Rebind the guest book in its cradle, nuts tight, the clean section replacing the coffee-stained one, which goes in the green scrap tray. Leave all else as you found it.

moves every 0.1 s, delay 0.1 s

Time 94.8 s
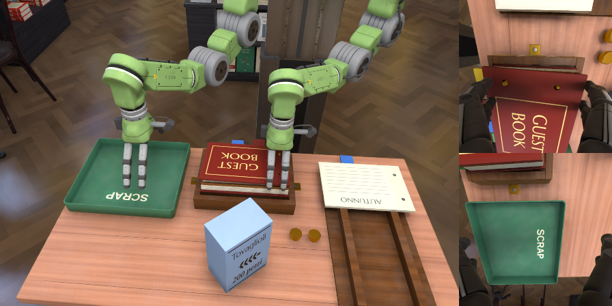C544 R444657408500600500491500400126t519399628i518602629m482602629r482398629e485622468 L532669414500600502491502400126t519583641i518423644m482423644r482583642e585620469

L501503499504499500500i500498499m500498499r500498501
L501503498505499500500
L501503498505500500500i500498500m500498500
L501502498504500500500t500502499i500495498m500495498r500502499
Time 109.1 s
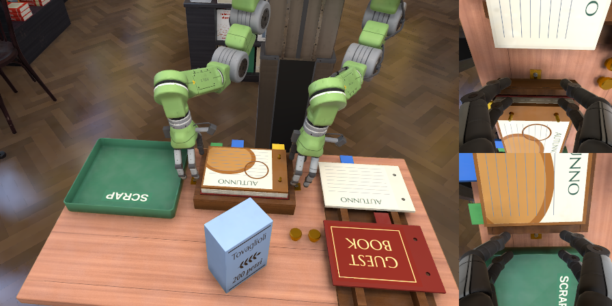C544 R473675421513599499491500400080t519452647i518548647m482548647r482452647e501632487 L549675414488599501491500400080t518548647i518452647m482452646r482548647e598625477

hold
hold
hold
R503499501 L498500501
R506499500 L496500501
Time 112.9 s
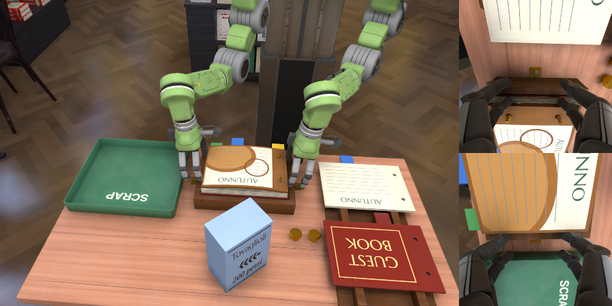C544 R475676421511599499491500400080t518452647i518548647m482548647r482452647e502634488 L547676414488599501491500400080t518548647i518452647m482452647r482548647e597626476

R503499501 L499498501m500501500
R503498501t501500500 L499497501r500501500
R503497501 L499496501
R503496501 L499495501
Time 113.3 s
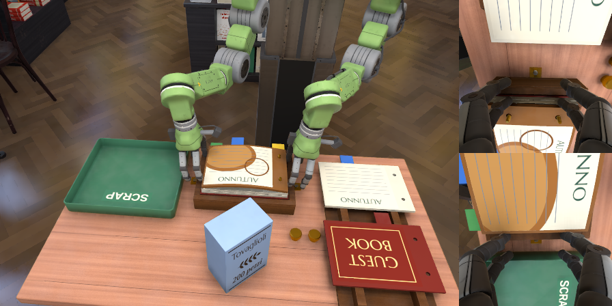C544 R475676421511599499491500400080t518452647i518548647m482548647r482452647e502634488 L547676414488599501492500400080t518548647i518452647m482452647r482548646e597626476

R503496501 L499495501
R503496501 L499496501
R503496501t500500499e500494500 L499496501e499500499
R503496501e500496500 L499495501e499498498
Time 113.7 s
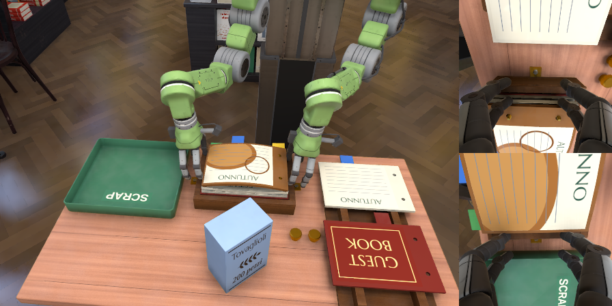C544 R476674421511599499491500400080t519452647i518548647m482548647r482452647e502633488 L547675414488599501491500400080t518548647i518452647m482452647r482548646e597625476

hold
hold
Lr500500501
hold
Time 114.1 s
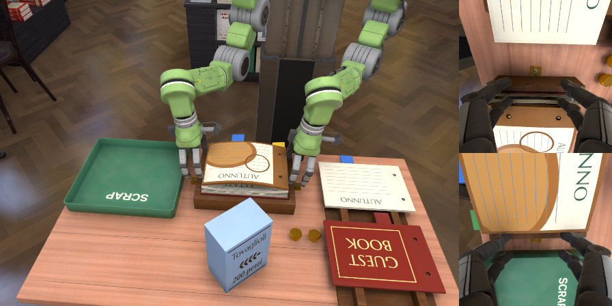C544 R476674421511599499491500400080t518452646i518548647m482548647r482452647e502632488 L547674414488599501491500400080t518548647i518452647m482452647r482548646e597625476

R502499501
R502498501 L499497501m500500499
R502496501t501499501 L499495501
R502495501 L499494501
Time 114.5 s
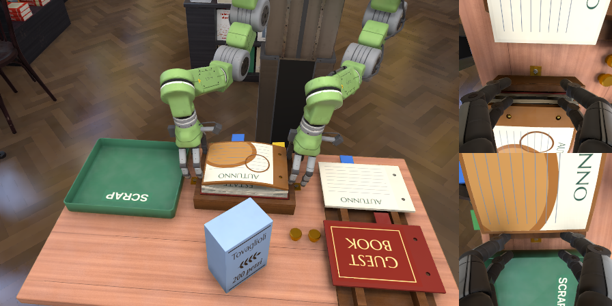C544 R476673421511599499491500400080t518452646i518548647m482548647r482452647e502632488 L547673414488599501491500400080t518548647i518452647m482452647r482548647e597625476

R502495501 L500494501
R502495501 L500494500r500500499
R502495501 L499494500m500499500
hold
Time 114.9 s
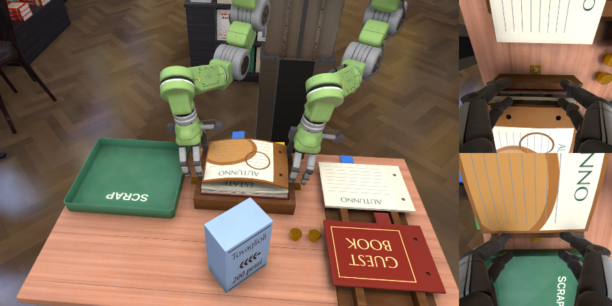C544 R476671421511599499492500400080t519452647i518548647m482548647r482452647e502630488 L547671414488599501491500400080t518548647i518452647m482452646r482548647e597624476

Lm500499501
R500499501t499500500
Rt499500499 L501499501m500500501
hold
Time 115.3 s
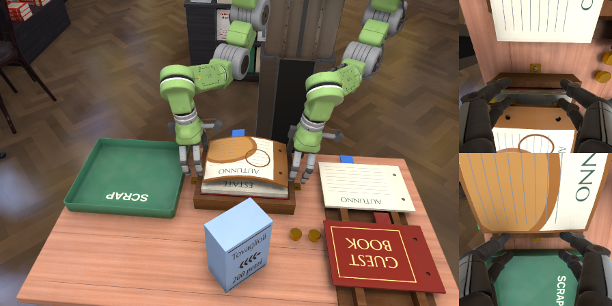C544 R476671421512599499492500400080t519452647i518548647m482548647r482452647e502630488 L546671414488599501491500400080t518548647i518452647m482451647r482548646e597624476

hold
R502494501 L500495501r500500501
R502489501 L499490501m500501500
R501487501 L498486501
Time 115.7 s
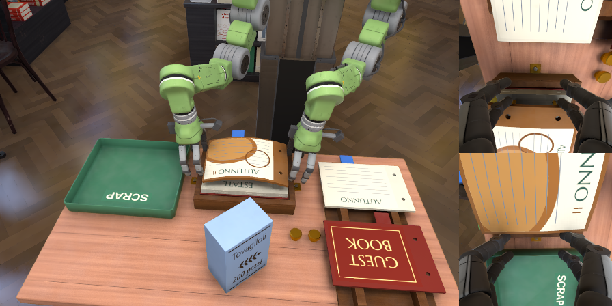C544 R476670421512599499492500400080t518452646i518548647m482548647r482452647e502629488 L546670414488599501491500400080t518548647i518452647m482452647r482548646e597623476

R499486501 L496486502
R491488502 L489489502
R482493503t501500501 L481493502
R477496502 L476495502
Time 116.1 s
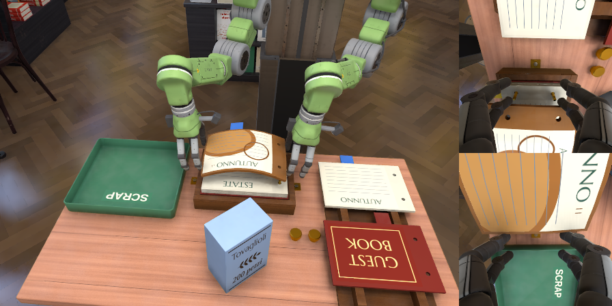C544 R474664421511599499492500400080t518452646i518548647m482548647r482452647e501626487 L544665414488599501491500400080t518548647i518452647m482452647r482548647e595621475

R475498502 L475498503m500501499r500500499
R477499503 L477499503
R481498503 L480499503
R487498502 L486498503
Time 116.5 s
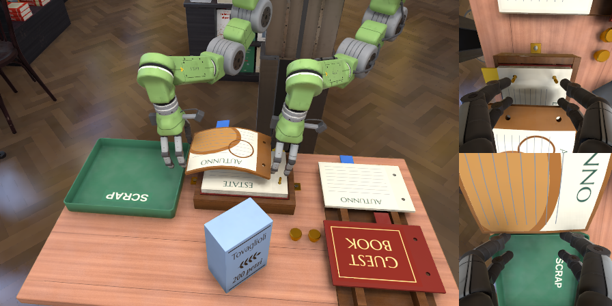C544 R464664422512599499492500400080t519452647i518548647m482548647r482452647e497624484 L533664415488599501491500400080t518548647i518452647m482453646r482548647e590619471

R492499501 L492499502
R497499501 L497499501
hold
R501499501t500500499 Lm500499501
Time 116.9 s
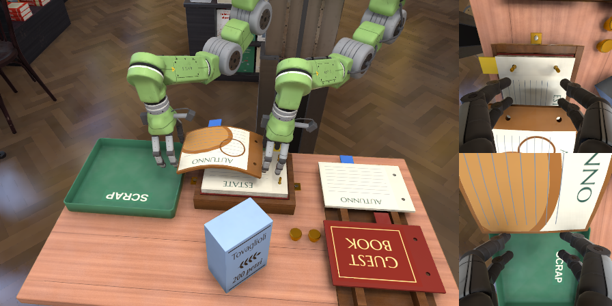C544 R459663422512599499492500400080t519452647i518548647m482548647r482452647e495623483 L528663416488599501491500400080t518548647i518452647m482453646r482548646e587618470

hold
hold
hold
hold
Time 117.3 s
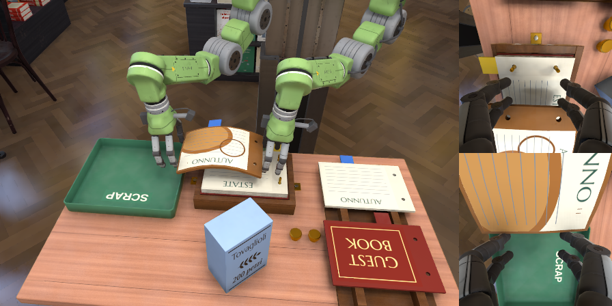C544 R459663422512599499492500400080t519452646i518548647m482548647r482452647e495623483 L528663416488599501491500400080t518548647i518452647m482452647r482548646e587618470

Lr500500501 B500499500
B500497500
B500495500
Rt500501501 B500493500
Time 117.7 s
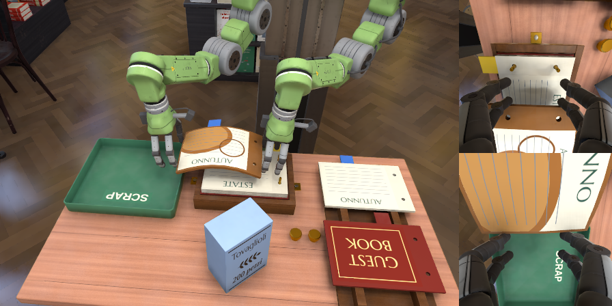C544 R459663422512599499492500400080t519452646i518548647m482548647r482452647e494623483 L528663416488599501491500400080t518548647i518452647m482452647r482548647e587618470

Lr500501500 B501492500
B501492500
B500491500
Lm500500499r500501499 B500490500
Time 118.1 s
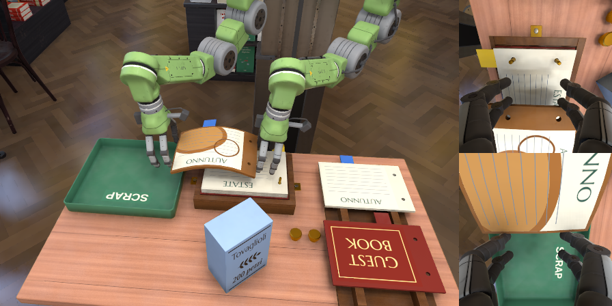C544 R455663422512599499492500400079t518453647i518548647m482548647r482452647e491623483 L524663416488599501491500400080t518548647i518452647m482452647r482548647e584618470

B500490500
Rt499500500 B500490500
B500490500
B501491500
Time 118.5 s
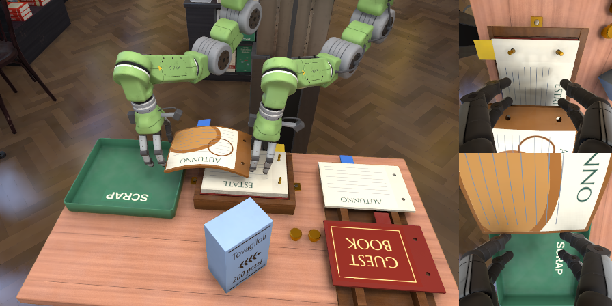C544 R450663423512599499492500400079t518453647i518548647m482548647r482452647e487623484 L520663417488599501491500400080t518548647i518452647m482452646r482548646e579618471

Rt500499499i500501500 Lr500500501 B501492500
Rt501499499 B500492500
B500493500
Lm500500501r500499500 B500495500
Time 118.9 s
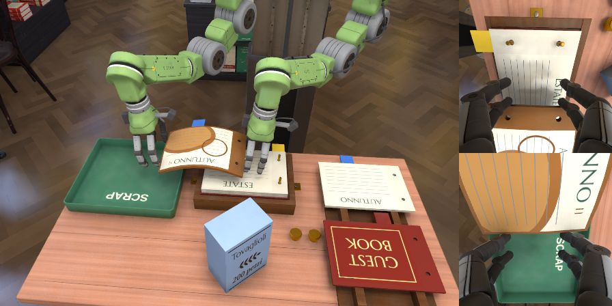C544 R447663423512599499492500400080t518452646i518548647m482548647r482452647e483623484 L516663417488599501491500400080t518548647i518452647m482452646r482548647e575618471

B500497500
B500498500
Lr500500499
Lm500501500 B500499500
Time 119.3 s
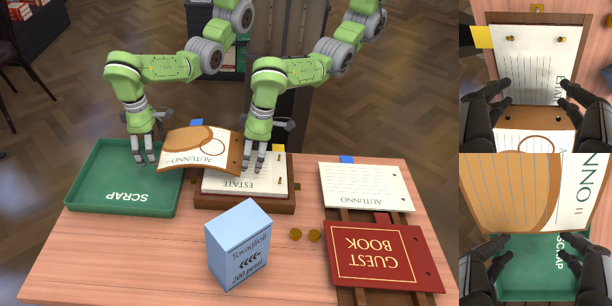C544 R445663424512599499492500400080t518452646i518548647m482548647r482452647e481623484 L515663417488599501491500400080t518548647i518452647m482451647r482548647e574618471

B500497500
Rt501500501 B500495500
B500494500
B501493500
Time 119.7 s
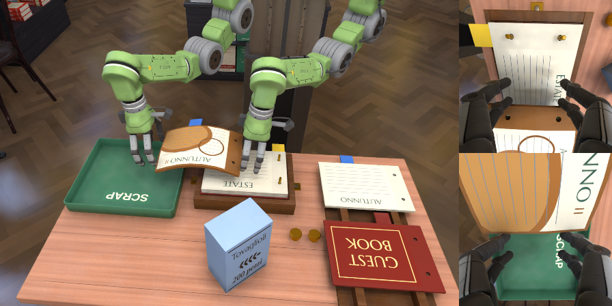C544 R444663423512599499492500400080t519452647i518548647m482548647r482452647e480623484 L514663417488599501491500400080t518548647i518452647m482452647r482548646e573618471

Ri500500499 B501492500
Ri500499500 B500491500
Ri500499500 B500491500
Ri500500501 Lr500500501 B500490500
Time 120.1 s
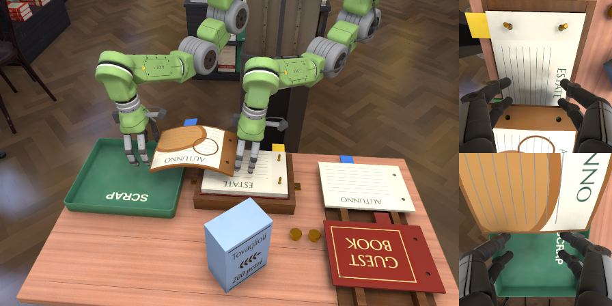C544 R440663424512599499492500400080t519452647i518548646m482548647r482452647e477623485 L510663417488599501491500400080t518548647i518452647m482452647r482548646e569618472

B500490500
Rt500500499 B500490500
Lm500501499 B501491500
Ri500500499 B501491500
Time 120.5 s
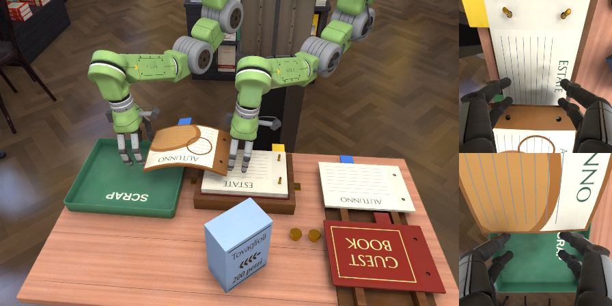C544 R436663424512599499492500400080t519452647i518548647m482548647r482452647e472623485 L505663418488599501491500400080t518548647i518452647m482452647r482548647e565618472

Rt499500500 B500492500
B500493500
B500495500
Lm500500501 B500497500
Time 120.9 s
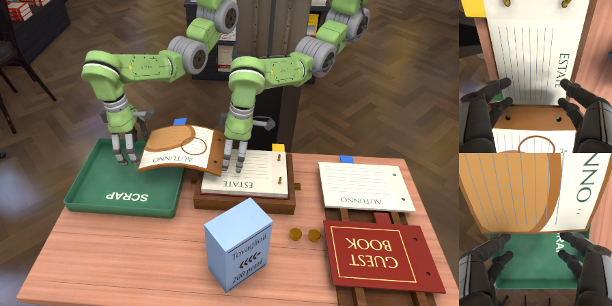C544 R433663424512599499492500400080t518452646i518548646m482548647r482452647e469623485 L502663418488599501491500400080t518548647i518452647m482453646r482548647e561618472

B500498500
Rt501500500 Lm500500501
B500498500
B500495500
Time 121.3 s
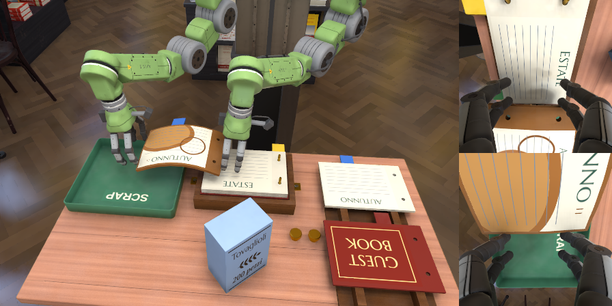C544 R432663425512599499492500400080t518452646i518548646m482548647r482452647e468623486 L501663418488599501491500400080t518548647i518452647m482452647r482548647e560618473

Ri500500501 B501492500
B501492500
B500492499
Rt500500501 Lr500500499 B500493499
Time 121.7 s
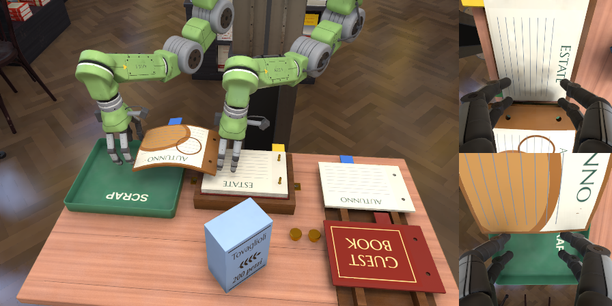C544 R429663425512599499492500400080t519452646i518548647m482548647r482452647e465623486 L498663418488599501491500400080t518548647i518452647m482452647r482548647e557618473

B500495500
L502499501
hold
Lm500500499
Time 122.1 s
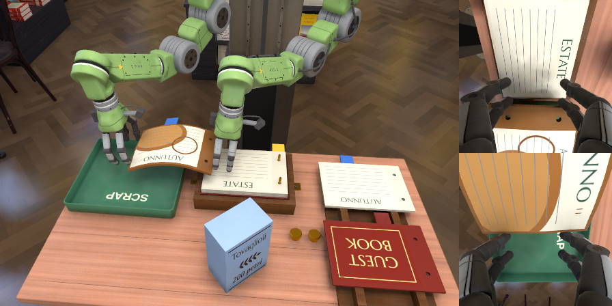C544 R427663425512599499492500400080t518452647i518548647m482548647r482452647e463623486 L496663419488599501491500400080t518548647i518452647m482452647r482548646e555618473

Rt500500499i500500499
hold
hold
hold
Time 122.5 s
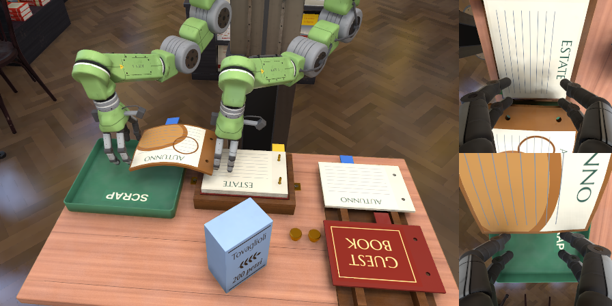C544 R427663425512599499492500400080t518452646i518548646m482548647r482452647e463623486 L496663419488599501491500400080t518548647i518452647m482452646r482548646e555618473

hold
hold
R495499501 L495500501m500500501
R488499501e494494496 L488500501
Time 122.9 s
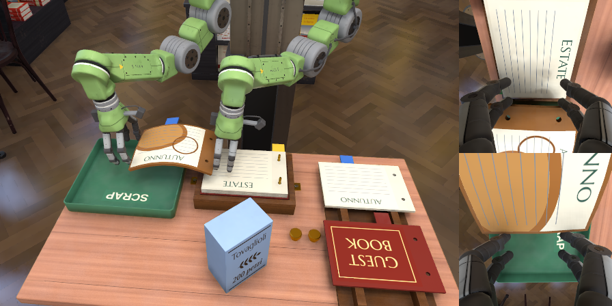C544 R427663425512599499492500400080t518452646i518548646m482548647r482452647e463623486 L496663419488599501491500400080t518548647i518452647m482452646r482548646e555618473

R480500501 L479500501
R473501501i500500501 L472500502r500500501
R468502502 L467501502
R465500502 L465500501
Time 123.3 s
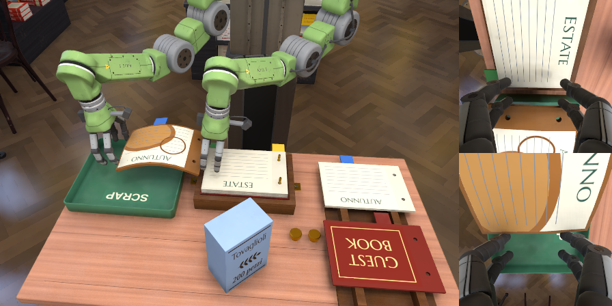C544 R416664425512599499492500400080t518452646i518548647m482548647r482452647e458621484 L486664419488599501491500400080t518548647i518452647m482452647r482548646e550616470

R465500501 L465500501
R465501501t501500501 L466501502
R467503502 L468503502
R470505502 L470506502
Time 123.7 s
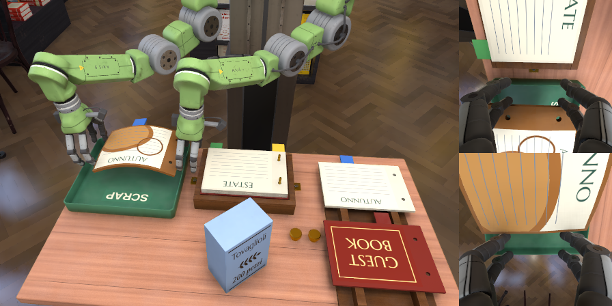C544 R400665426512599499492500400080t519452647i518548647m482548647r482452647e449619479 L470665419489599501491500400080t518548647i518452647m482452647r482548647e539613466

R475511502 L475511502
R481516501 L481516502
R489520501 L489520501m500500499r500499499
R494520501t500501499 L494520501
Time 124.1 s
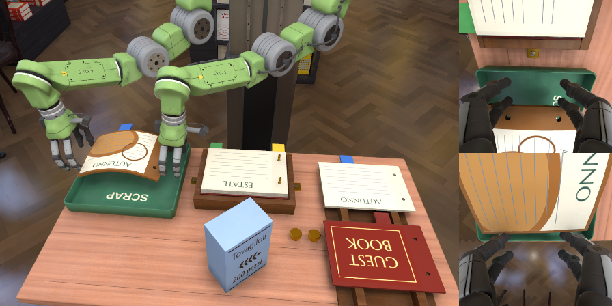C544 R390671426512599499492500400080t519452647i518548647m482548647r482452647e441619476 L459671420489599501491500400080t518548647i518452647m482452647r482548647e531611463

R498516501 L498516501
R500511501 L499510501m500499500
R501505501 L500505501
hold
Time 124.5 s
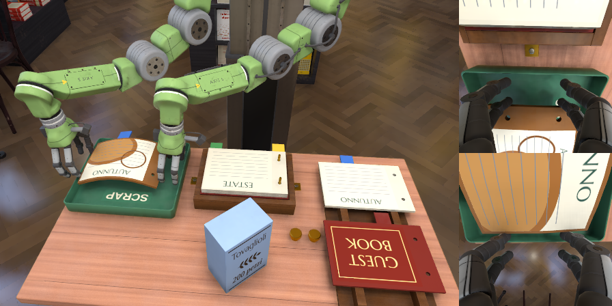C544 R388678426512599499492500400080t519452646i518548647m482548647r482452647e440622476 L458678420488599501491500400080t518548647i518452647m482452646r482548646e529613463

hold
hold
R501500501t499500500 L500500501r500501501
R501502500500500501500 L498502501500500499500
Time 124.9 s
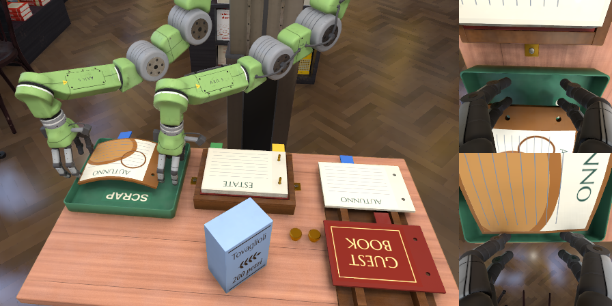C544 R388678426512599499492500400080t519453646i518548647m482548647r482452647e440622476 L457678420488599501491500400080t518548647i518452647m482451646r482547646e529613463

R501505500500500502500 L497505501500500498500m500501501
R501507499500500503500i500500499 L496507499499500498500
R502509499500501504500 L497510499499500497500e489499495
R502510498500501504500t501500500e505499500 L499511499500500496500e493501497
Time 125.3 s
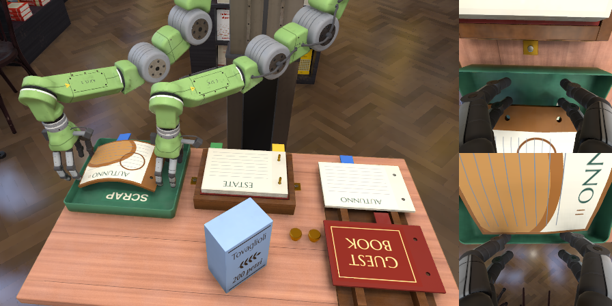C544 R388681425508600499492500400080t518452646i518548647m482548647r482452647e441624476 L456681419491600501491500400080t518548647i518452647m482452647r482548647e526612462

R502510498500500504500 L500511498500500496500e489497495
R502509498500500504500 L500509498499500497500e489492495
R502510499500500503500 L501510500499500497500
R501507499500500503500 L500507500499500498500m500500499r500499499
